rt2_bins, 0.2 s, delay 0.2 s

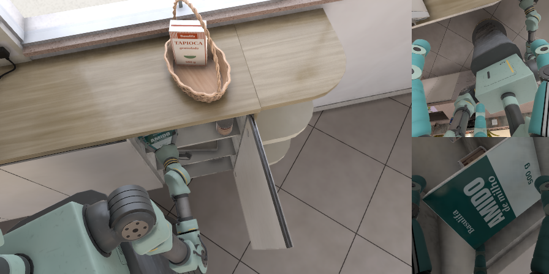R 375 -364 885, 92 -7 -38, -12 88 -46, 142, tips 0 -86 144, 74 43 144, -74 43 144. L 314 -20 1571, 0 0 -100, 0 -100 0, 142, tips 0 82 147, 71 -41 147, -71 -41 147. Camera -118 -344 1956, 35 -16 -92, -47 -88 -2

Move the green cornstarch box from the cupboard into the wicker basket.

0 128 128 128 128 128 128 0 128 128 128 128 128 128 128 128 128 128 128 128 128 128 128 0 128 128 128 128 128 128 128 128 128
